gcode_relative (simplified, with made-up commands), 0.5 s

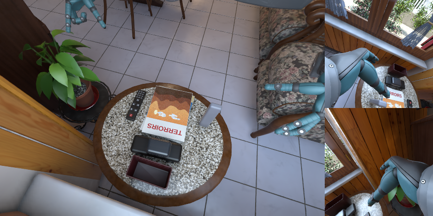R 303 -538 779, 66 48 -57, 63 -78 8, 71, tips 15 -12 123, 16 105 124, 6 44 74, -10 40 67. L 438 88 786, 16 -78 -61, -87 -40 29, 96, tips 15 12 123, 21 -105 124, 4 -106 125, -13 -106 122. Base. Camera 703 -138 1135, -44 -12 -89, -30 95 2

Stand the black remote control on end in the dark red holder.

T1 G91 G1 X-17.3 Y52.6 Z-10.5 A-26.8 B-3.9 C20.2 S56.8
T1 M100 (thumb) 0.0 6.4 0.6
T1 M100 (index) 0.0 -10.6 0.3
T2 G91 G1 X-26.4 Y-14.8 Z-43.0 A0.9 B-3.4 C-10.7 S67.1
T2 M100 (thumb) 0.2 -21.9 1.2
T2 M100 (index) -0.1 17.0 1.2
T2 M100 (middle) 0.1 14.4 0.0
T2 M100 (ring) 0.1 17.7 0.1
